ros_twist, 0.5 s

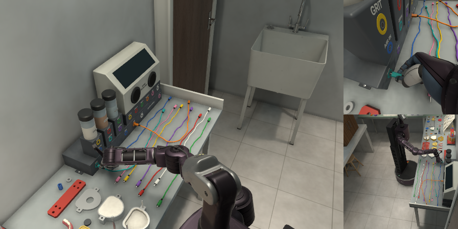R 698 -144 40, 52 40 -76, 20 -92 -34, 0, tips 11 32 103, 13 51 105, 6 38 52, -8 36 47, -18 35 42. Base. Camera -97 304 1012, 51 -60 -62, -76 -65 0

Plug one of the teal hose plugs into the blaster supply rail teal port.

twist: {linear: {x: 0.005, y: 0.008, z: 0.001}, angular: {x: 0.00, y: 0.00, z: 0.00}}
gripper: {position: 0.000}
thumb: {thumb_x: -0.007, thumb_y: 0.003, thumb_z: -0.002}
index: {index_x: 0.000, index_y: 0.002, index_z: 0.002}
middle: {middle_x: 0.000, middle_y: 0.000, middle_z: 0.000}
ring: {ring_x: 0.000, ring_y: 0.000, ring_z: 0.000}
little: {little_x: 0.000, little_y: 0.000, little_z: 0.000}
cmd_vel: {linear: {x: 0.000, y: 0.000}, angular: {z: 0.000}}
